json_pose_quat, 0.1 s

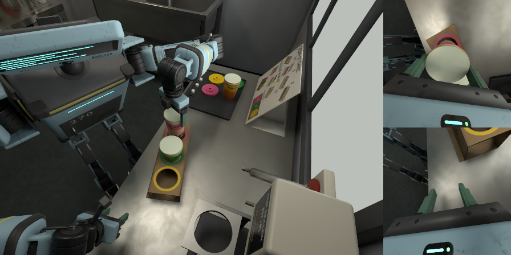R 508 -144 72, -31 49 -82, 84 54 0, 55. L 380 216 177, 0 0 -100, 100 0 0, 89. Base. Camera 801 -117 751, -45 46 -77, 69 73 3
{"right": {"position": [0.508, -0.144, 0.072], "rotation": [0.266, -0.457, -0.836, -0.147], "gripper": 0.055}, "left": {"position": [0.380, 0.216, 0.177], "rotation": [0.001, -0.708, -0.706, -0.003], "gripper": 0.089}, "base": [0.000, 0.000, 0.000]}

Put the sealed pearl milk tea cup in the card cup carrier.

{"left": {"position": [0.380, 0.215, 0.150], "rotation": [0.001, -0.708, -0.706, -0.002], "gripper": 0.079}}
